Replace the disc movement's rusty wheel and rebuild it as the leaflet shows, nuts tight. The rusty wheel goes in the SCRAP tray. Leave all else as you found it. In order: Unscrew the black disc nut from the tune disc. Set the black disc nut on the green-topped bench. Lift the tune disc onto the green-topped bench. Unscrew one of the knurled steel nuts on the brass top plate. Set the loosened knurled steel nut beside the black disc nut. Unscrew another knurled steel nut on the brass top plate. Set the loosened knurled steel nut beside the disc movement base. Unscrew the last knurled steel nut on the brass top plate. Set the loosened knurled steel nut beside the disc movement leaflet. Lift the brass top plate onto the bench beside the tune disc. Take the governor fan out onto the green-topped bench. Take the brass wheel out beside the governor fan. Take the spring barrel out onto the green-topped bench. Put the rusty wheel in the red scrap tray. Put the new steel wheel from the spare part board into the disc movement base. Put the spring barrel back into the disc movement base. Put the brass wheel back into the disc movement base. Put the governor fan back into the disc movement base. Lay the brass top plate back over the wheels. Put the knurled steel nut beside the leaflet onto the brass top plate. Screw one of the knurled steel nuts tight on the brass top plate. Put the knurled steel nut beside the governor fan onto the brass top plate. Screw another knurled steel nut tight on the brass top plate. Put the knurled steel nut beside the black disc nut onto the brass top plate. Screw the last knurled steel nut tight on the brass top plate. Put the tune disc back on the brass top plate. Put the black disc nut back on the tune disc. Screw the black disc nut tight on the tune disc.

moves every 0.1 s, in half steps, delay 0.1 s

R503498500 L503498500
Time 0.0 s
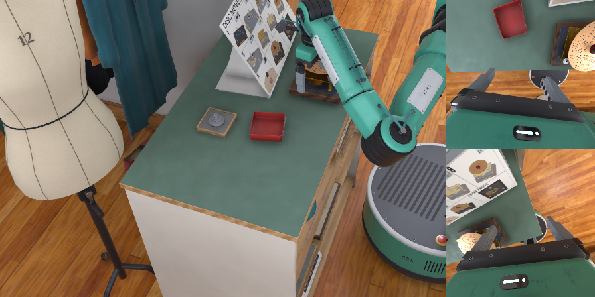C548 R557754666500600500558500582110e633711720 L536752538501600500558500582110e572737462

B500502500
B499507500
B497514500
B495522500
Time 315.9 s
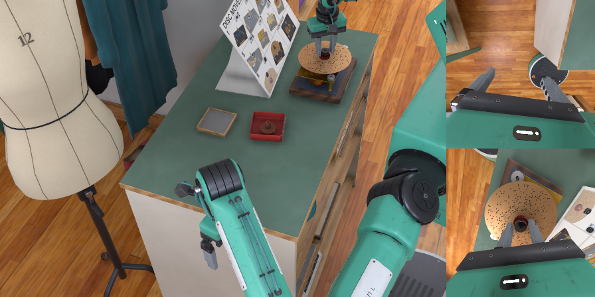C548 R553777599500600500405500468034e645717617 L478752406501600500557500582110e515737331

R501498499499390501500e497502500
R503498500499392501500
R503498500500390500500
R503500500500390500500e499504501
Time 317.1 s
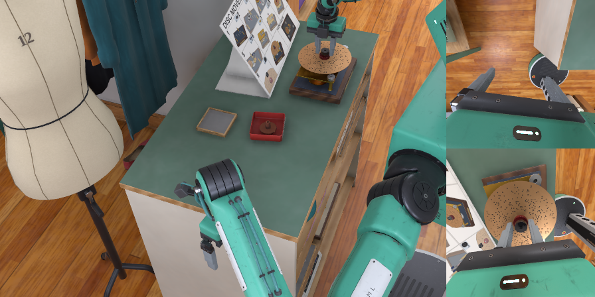C548 R553777599500600500595500470034e645721617 L478752406501600500557500582110e515737331

R501498499500392500500
R501500499500390500500
R503498500500392500500e497500500
R503498500500392500500
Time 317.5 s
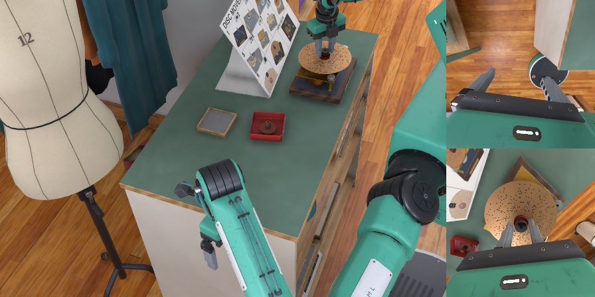C548 R553777599500600500586500551034e645722617 L478752406501600500557500582110e515737331

R503498500499392501500
R503500500500400500500
R501500501500438500500e497496500
R501498499500478500500
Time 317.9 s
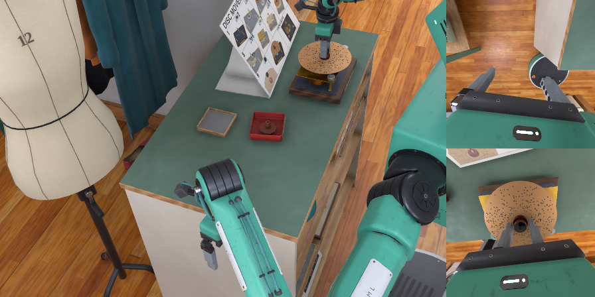C548 R553777599500600500528500596034e645723617 L478752406501600500557500582110e515737331

hold
R503498500500502500466
R503500500
R503500500500500500500
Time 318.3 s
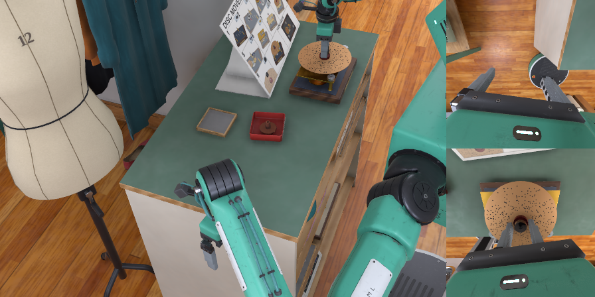C548 R553777599500600500524500597026e645721617 L478752406501600500557500582110e515737331

hold
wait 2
R503500500500546500500
R503500500500594500500
R503500500500608500500
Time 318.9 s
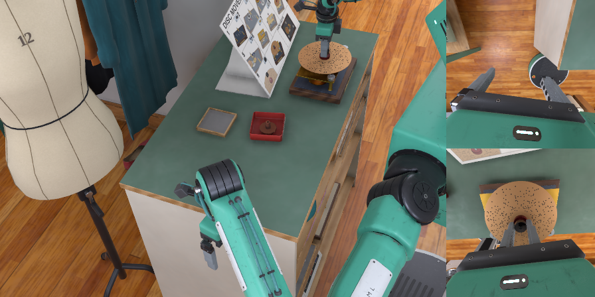C548 R553777599500600500537500593025e645722617 L478752406501600500557500582110e515737331

R503500500501610499500e497494500
R503500500501608499500
R503500500501608499500
R501500499501608499500e494496500
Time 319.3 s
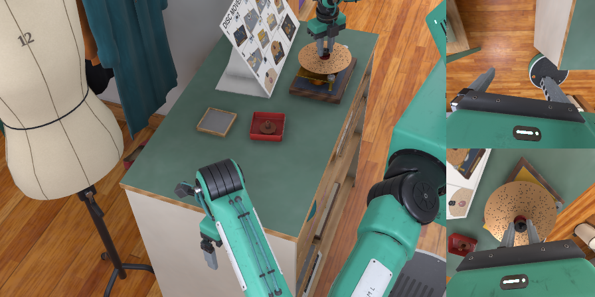C548 R553777599500600500594500535025e645721617 L478752406501600500557500582110e515737331

R501500499501608499500
R501500499501608499500e497492500
R501500499501608499500
R501500499500610497500
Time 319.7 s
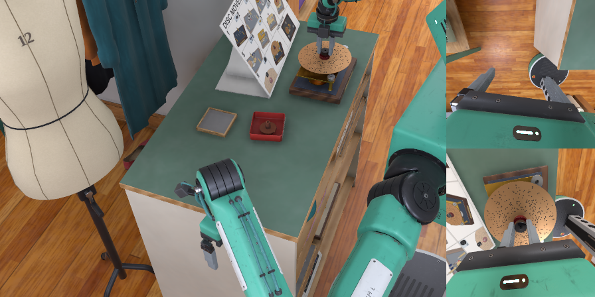C548 R553777599500600500589500454025e645720617 L478752406501600500557500582110e515737331

R500500500500610500500e493492499
R500500500500610500500
R500500500500610500500
R500500500500608500500
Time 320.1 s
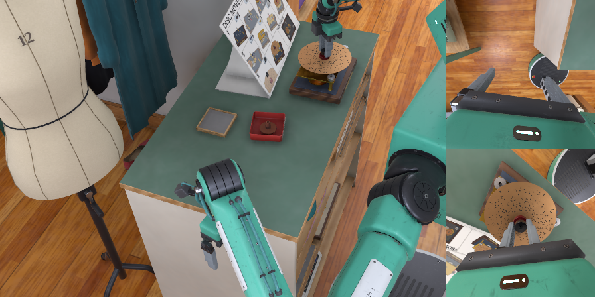C548 R553777599500600500525500403025e645719617 L478752406501600500557500582110e515737331

R500500500500608500500e496492499
R500500500500610500500
R500500500500608500500
R500500500501608499500
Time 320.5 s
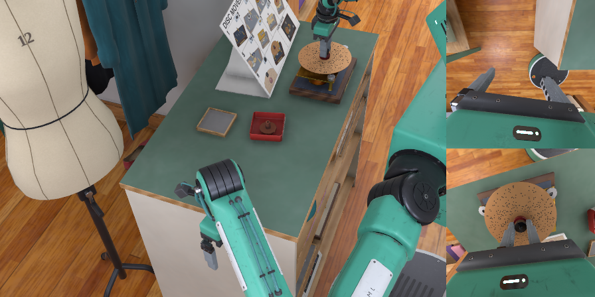C548 R553777599500600500446500416025e645718617 L478752406501600500557500582110e515737331

R501500501501610499500e493490499
R501500501501610499500
R501500501501610499500
R501500501501610499500
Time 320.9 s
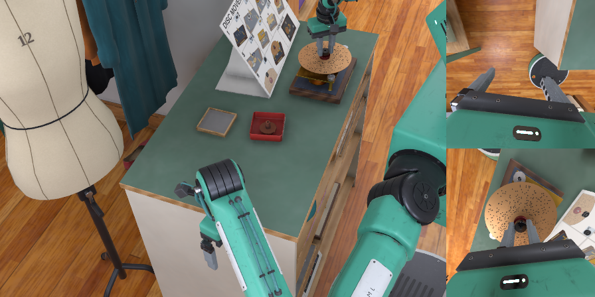C548 R553777599499600500401499484025e645717616 L478752406501600500557500582110e515737331

R501500501501610499500e493490499
R501500501501608499500
R501500501500600497510
R501500501500564497508
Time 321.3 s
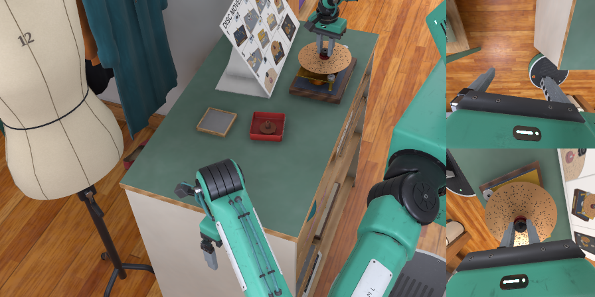C548 R553777599499600500422499562025e645716616 L478752406501600500557500582110e515737331

hold
hold
R504498499500492500500
R503498500499454501500
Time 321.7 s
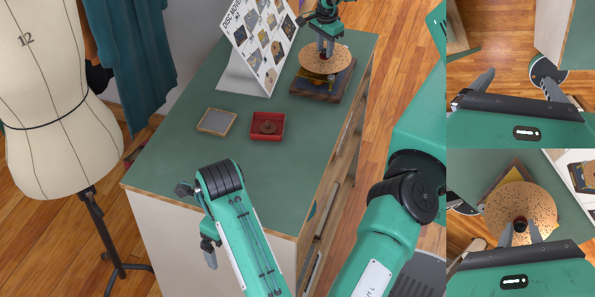C548 R553777599500600500442500582033e645716616 L478752406501600500557500582110e515737331

R503498500499412501500e500498500
R503498500500394500500
R501498499500392500500
R501500499499390501500
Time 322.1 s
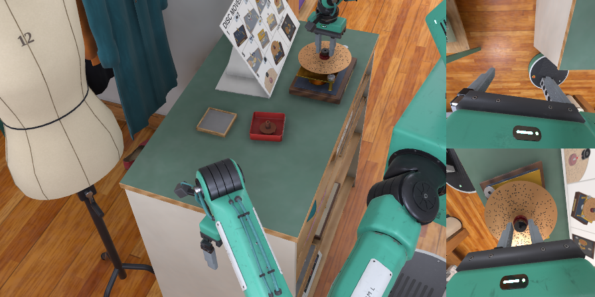C548 R553777599500600500408500539033e645716616 L478752406501600500557500582110e515737331

R503500500499392501500e497502500
R503498500500390503500
R501498499500390503500
R503500500500390500500
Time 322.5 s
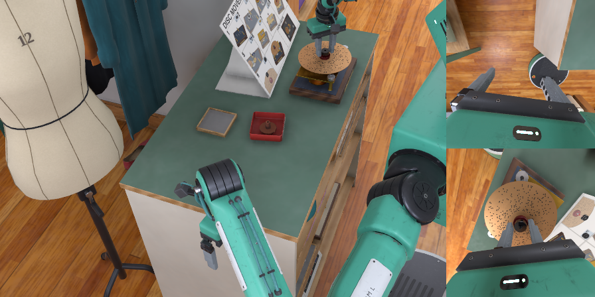C548 R553777599500600500409500458033e645717617 L478752406501600500557500582110e515737331

R501498501500392500500e494500500
R503498500500390500500
R503498500499390501500
R503500500499392501500
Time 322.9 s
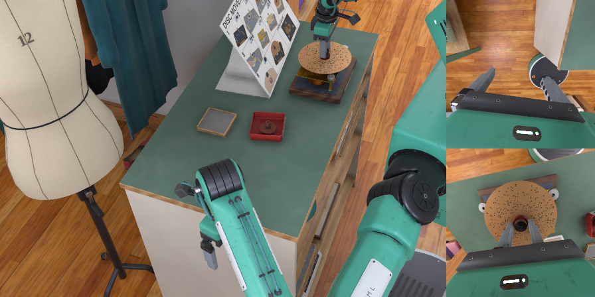C548 R553777599500600500471500404033e645718617 L478752406501600500557500582110e515737331

R503498500500392500500e494500500
R501498499500392500500
R501498499499390501500
R503500500499392501500e497502500
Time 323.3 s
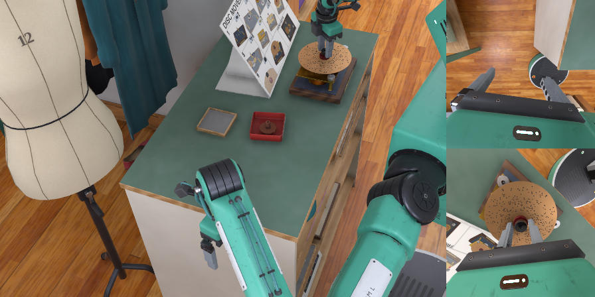C548 R553777599500600500551500414033e645719617 L478752406501600500557500582110e515737331

R503500500500392500500
R501498499500390500500
R501498499500392500500
R503498500499390501500e497504500
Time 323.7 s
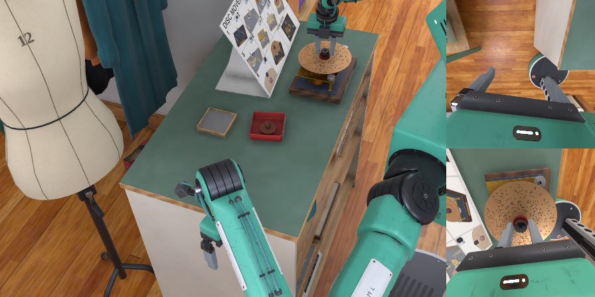C548 R553777599500600500598500480033e645721617 L478752406501600500557500582110e515737331

R503500500499390501500
R503500500500392500500
R503498500500392500500e494500500
R503498500500392500500
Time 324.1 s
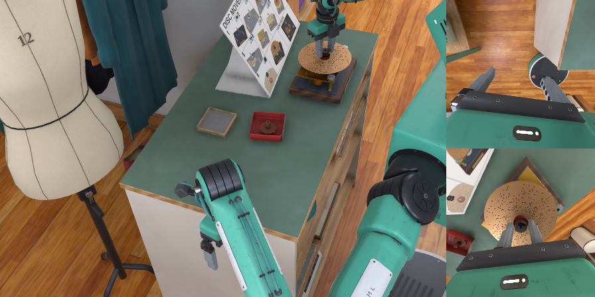C548 R553777599500600500581500559033e645722617 L478752406501600500557500582110e515737331

R503498500500398500500
R503500500500436500500
hold
R501498499500498500500
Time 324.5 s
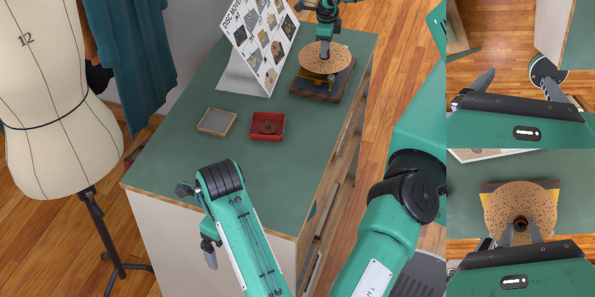C548 R553777599500600500525500597033e645723617 L478752406501600500557500582110e515737331

R501498499500500500466
hold
hold
hold
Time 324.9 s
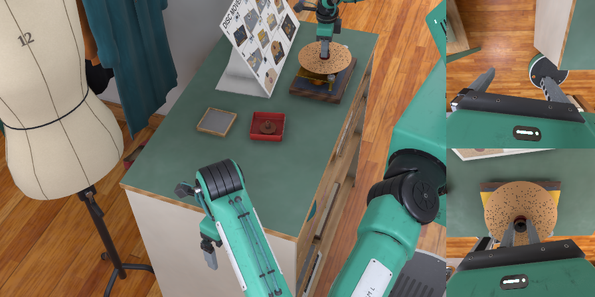C548 R553777599500600500524500597025e645723617 L478752406501600500557500582110e515737331

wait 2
R503500500500546500500e496490499
R503500500500592500500
R503500500500610500500
R503500500500610500500
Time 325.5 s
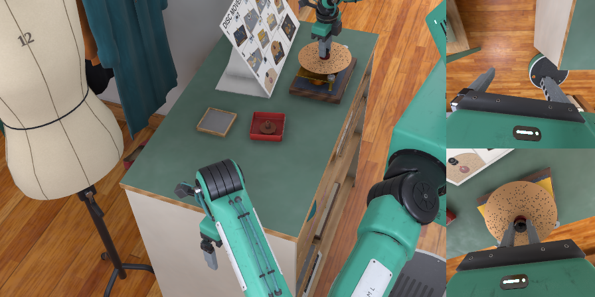C548 R553777599500600500563500577025e645721617 L478752406501600500557500582110e515737331

R503500500501610499500e497494500
R503500500501608499500
R501500499501608499500
R501500499501610499500
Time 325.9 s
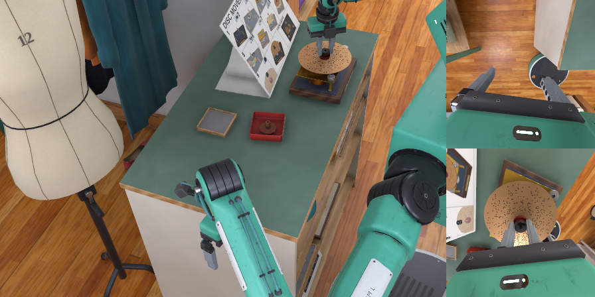C548 R553777599500600500600500505025e645721617 L478752406501600500557500582110e515737331

R501500499501610499500e497492500
R501500499501610499500
R501500499501608499500
R500500500500608500500e493494499
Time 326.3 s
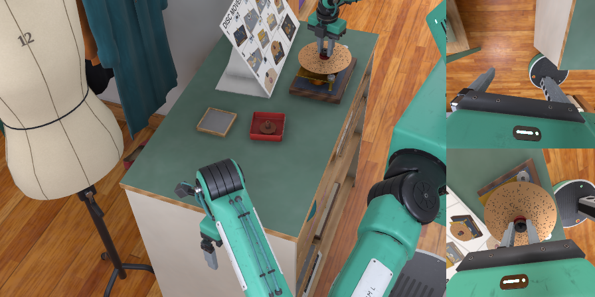C548 R553777599500600500570500429025e645720617 L478752406501600500557500582110e515737331

R500500500500608500500
R500500500500610500500
R500500500500610500500e493492499
R500500500500608500500
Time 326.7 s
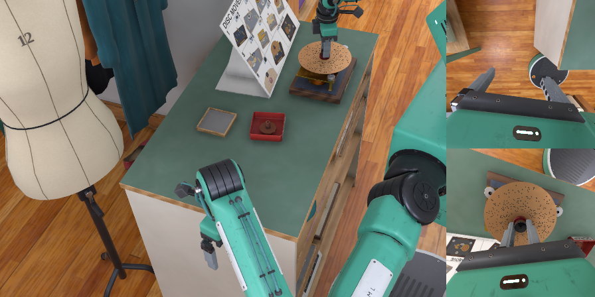C548 R553777599500600500494500400025e645719617 L478752406501600500557500582110e515737331

R500500500500608500500
R500500500501610499500
R500500500501610499500e497492500
R501500501501608499500
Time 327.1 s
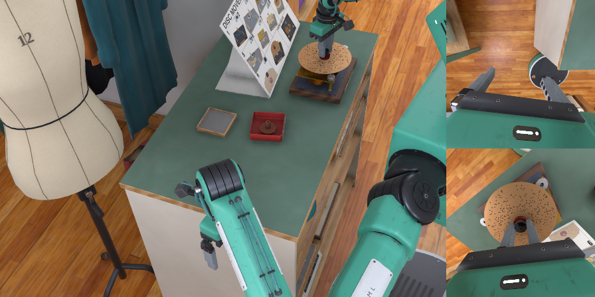C548 R553777599500600500422500437025e645719617 L478752406501600500557500582110e515737331

R501500501501608499500
R501500501501610499500e493492499
R501500501501608499500
R501500501501610499500
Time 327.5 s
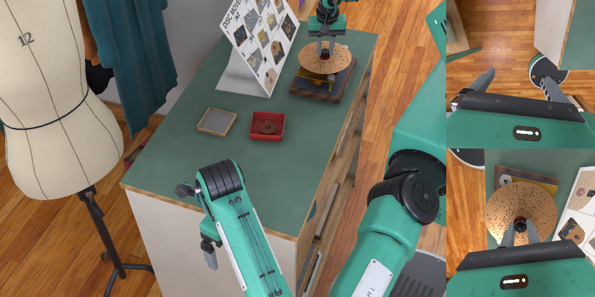C548 R553777599499600500401499515025e645717616 L478752406501600500557500582110e515737331

R501500501501608499500e493490499
R501500501500602497510
R501500501500564497509
R503498500500524500500
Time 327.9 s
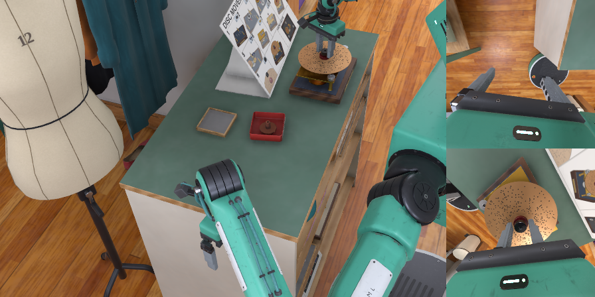C548 R553777599500600500439500579035e645716616 L478752406501600500557500582110e515737331

R503498500
R503498500500492500500
R501498499500454500500
R501498499500414500500
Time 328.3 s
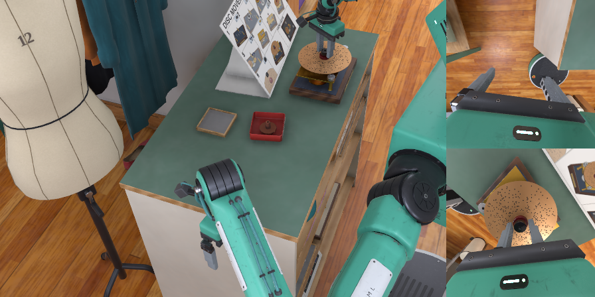C548 R553777599500600500437500578034e645716616 L478752406501600500557500582110e515737331

R503498500500396500500e499504501
R503498500500394500500
R503500500500392500500
R503500500499394501500e497502500
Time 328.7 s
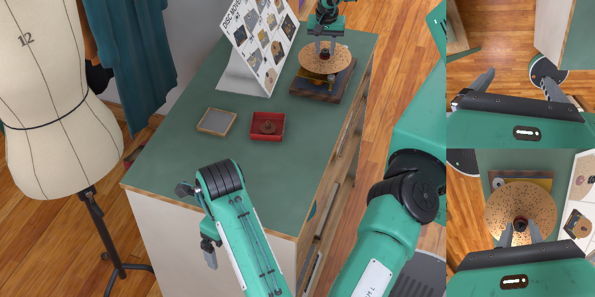C548 R553777599500600500401500511034e645717617 L478752406501600500557500582110e515737331

R503498500499394501500
R503498500500392500500
R501498499500394500500
R501500499499394501500e497502500
